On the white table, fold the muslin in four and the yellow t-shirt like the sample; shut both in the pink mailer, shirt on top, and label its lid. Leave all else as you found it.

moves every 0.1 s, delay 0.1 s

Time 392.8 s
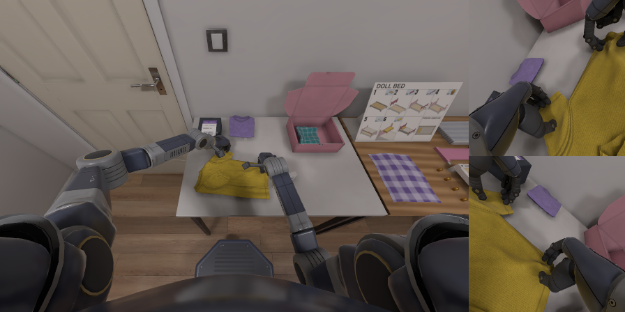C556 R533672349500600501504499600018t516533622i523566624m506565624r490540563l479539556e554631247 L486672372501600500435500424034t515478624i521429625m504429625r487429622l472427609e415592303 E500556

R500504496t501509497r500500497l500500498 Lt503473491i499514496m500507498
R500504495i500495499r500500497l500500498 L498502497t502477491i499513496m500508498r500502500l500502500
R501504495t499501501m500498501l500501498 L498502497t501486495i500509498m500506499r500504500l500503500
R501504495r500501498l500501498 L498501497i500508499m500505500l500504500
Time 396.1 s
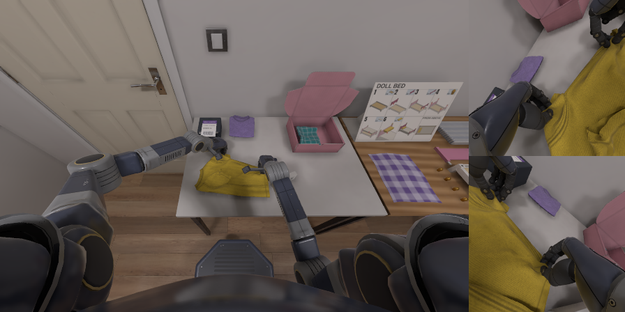C556 R533672344499600502504498600000t517543622i524557625m507554625r490543556l478542551e554631242 L483671368500600500435501424000t517456622i521440626m504443625r487448622l472446609e411592299 E500556

R500499497502499500500m499493497 L499491497501499499500t499492497i499511497m500504499
R501497497502498500500t500510496 L499490496501498499500
R501496498503498500500i499492497 L499490495501498499500
R500496498503499500500m500494497 L499490495502498499500r500501500l501501500
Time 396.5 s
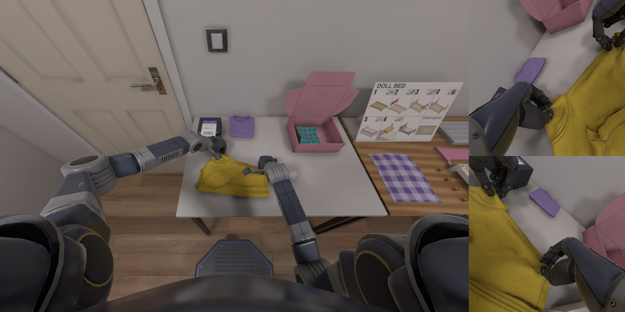C556 R533671344500600504502496600000t517543623i524557626m506554625r490543556l478542551e554631240 L482668367502600502437503423000t518457622i522441626m504444625r487448622l472446609e408592297 E500556

R500496498503499500500 L499491495502498499500
R500496498504498500500t500510497 L499491494503497499500
R501496498505498500500 L499490492503496498500
R500496497505498500500 L499490491503495498500e492507488
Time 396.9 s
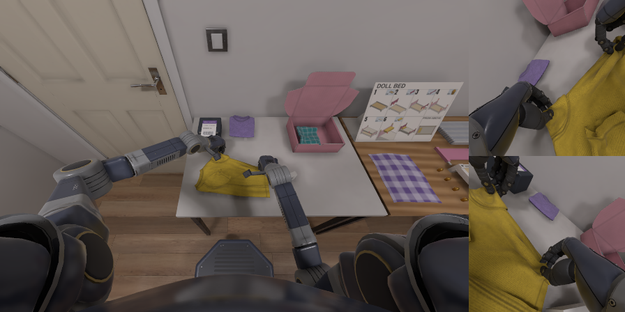C556 R533669343500600509500491600000t517543623i524557626m506554625r490543556l478542551e553631237 L482664365503600505440506420000t518457622i522442626m504444625r487449622l473447609e405593294 E500556

R500496497505497500500i498492497 L498490490503495498500e492508486
R500496497505497500500 L498491489504495498500e494511484
R500497497505498500500 L499493489504495497500
R500499497505498500500t500510496 L499496488504495497500
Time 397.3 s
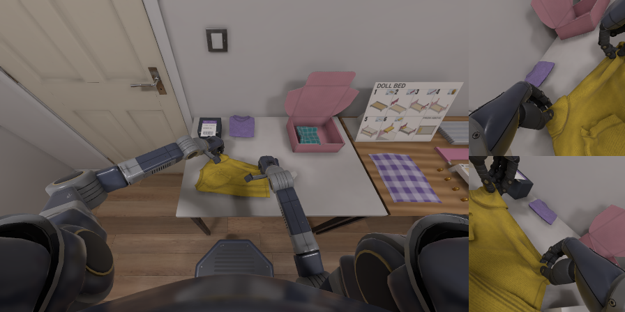C556 R533667343499599517496483599000t517543623i524557626m506554625r490543556l478542551e553630233 L481659362506599511446513417000t518457622i522442626m504444625r487449622l473447609e402597288 E500556

R500500497505498501500 L498498487504495498500
R500499496506497501500 L498498486504494498500
R501499496506497500500 L498499485505493498500
R500500496506498500500 L498499484505492498500
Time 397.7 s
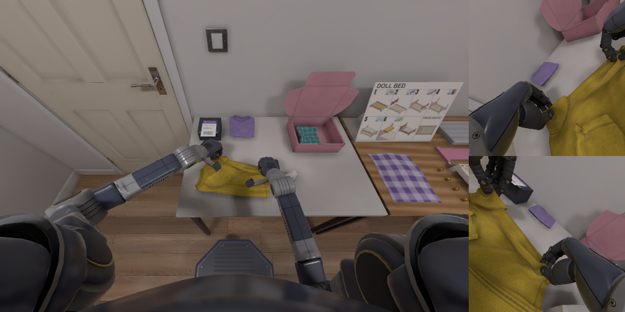C556 R533667342498597524493475597000t517543623i524557626m506554625r490543556l478542551e552629228 L480658357509598518454520413000t518457622i522442626m504444625r487449622l473447609e401606277 E500556

R500500496506498501500 L498499484505492498500
R500500495505497501500 L498500484505493498500
R500500496505497501500 L498501484505493499500e511516468
R500500496506498501500 L499501485505493499500
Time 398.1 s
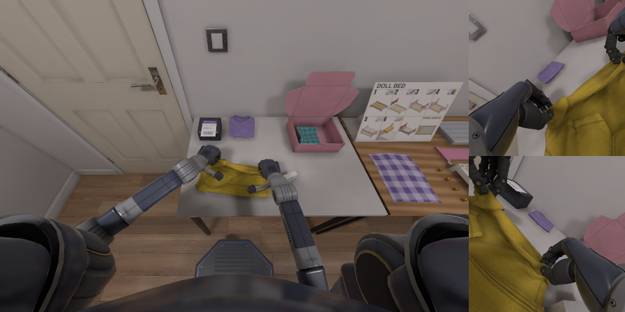C556 R533667341496595532489467594000t517543623i524557626m506554625r490543556l478542551e552628223 L479658350510596526465528411000t517457622i522442626m504444625r487449622l473447609e405616261 E500556

R500501496505498501500 L499502486504493499500
R500501496505498501500 L499503486504493499500
R501502496505498501500 L499506487504493499500
R500503496505498500500 L499508488504493499500
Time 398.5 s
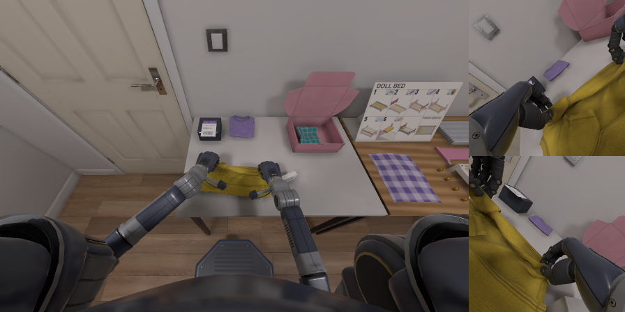C556 R532667340494592540487460591000t517543623i524557626m506554625r490543556l478542551e552627220 L478659345508594534476535410000t517457622i522442626m504444625r487449622l473447609e411622248 E500556

R500503496504499500500 L498509488504493500500
R501502497504499501500 L499509489504494500500
R500502497504499501500 L500508492503495500500e499500496
R500502497 L500507494502496500500e496499501
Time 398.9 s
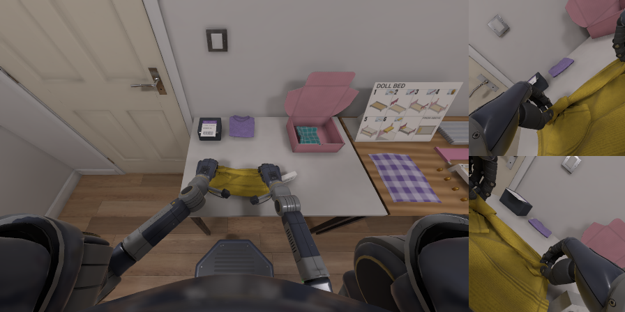C556 R533668339492589545485454587000t517543623i524557626m506554625r490543556l478542551e554626217 L477662340505591541485541410000t517457622i522442626m504444625r487449622l473447609e414623241 E500556

R501501498501499500500 L500505495e496498502
R500500499501499500500 L499502496500499500500e496498502
L499500498500499500500e497499502
L500500499
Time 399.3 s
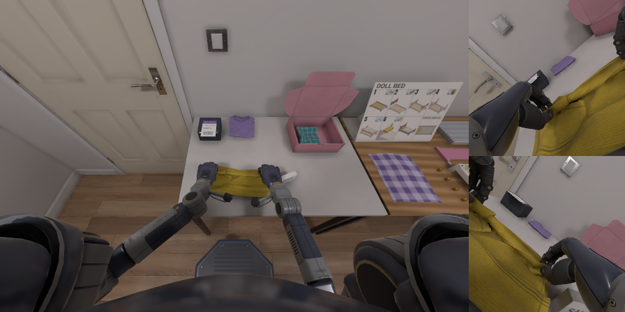C556 R532669339491588547484452586000t517543623i524557626m506554625r490543556l478542551e556626217 L477665339504590542489543410000t517457622i522442626m504444625r487449622l473447609e413623241 E500556

hold
R500500499
L500499499
hold
R500499500
R500499501
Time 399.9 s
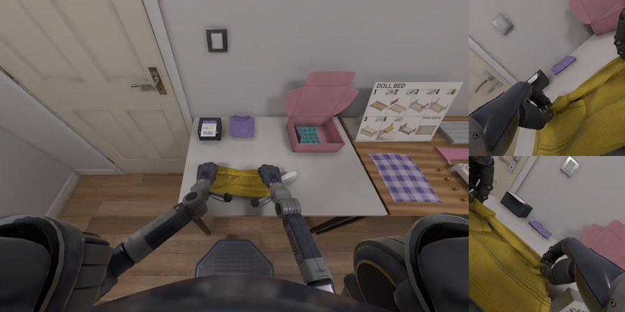C556 R532669339491588548484452586000t517543623i524557626m506554625r490543556l478542551e556626217 L477664338504590543489543410000t517457622i522442626m504444625r487449622l473447609e412622242 E500556

R500499502
R501499503
R501498503
R500498503
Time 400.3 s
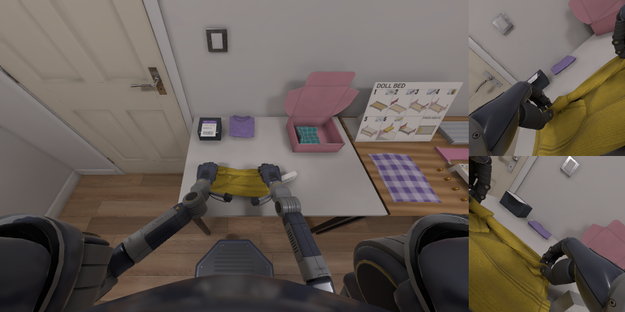C556 R533669340491588548484452586000t517543623i524557626m506554625r490543556l478542551e556626218 L477664339504590542489543410000t517457622i522442626m504444625r487449622l473447609e412622242 E500556

R500498502
R500499501 Le495497505
R500498499t499505498i499494498m500496498r500499502l500499501 L500499498t499496499i499507498m500502499r500498500l499498500
Rt499497500i499499499m500502499r500498507l501498506 L500499497t498504501i499502499m500499500r500494500l500495500e493496506
